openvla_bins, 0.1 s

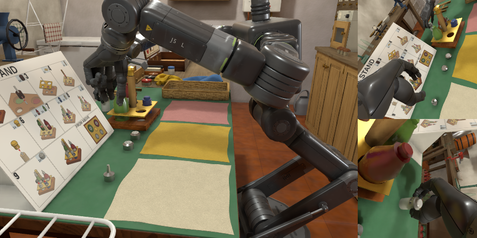R -294 -85 1141, -31 81 50, -50 31 -81, 27, tips 15 25 124, 24 67 126, 6 67 125, -10 40 62, -21 40 56. L -152 -50 669, 0 93 36, 66 27 -70, 36, tips 15 -21 124, 23 -72 126, 6 -72 125, -10 -40 66, -21 -39 60. Base. Camera 385, 0 -93 -36

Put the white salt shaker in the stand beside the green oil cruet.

128 128 128 128 128 128 33 129 129 128 128 128 128 128 128 128 128 128 128 128 128 128 128 128 128 128 128 128 94 128 128 128 128 128 128 128 128 128 128 128 128 128 128 128 128 128 128
